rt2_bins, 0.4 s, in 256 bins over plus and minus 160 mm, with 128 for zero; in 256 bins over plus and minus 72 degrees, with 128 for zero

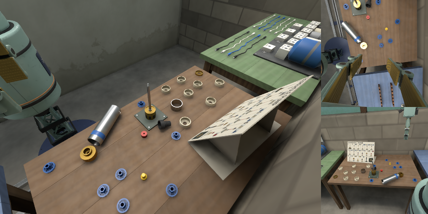R 76 -592 439, -2 0 -100, -28 -96 1, 80. Camera 136 -888 584, 44 50 -74, 75 -67 0

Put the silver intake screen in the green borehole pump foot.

0 198 134 96 128 128 118 139
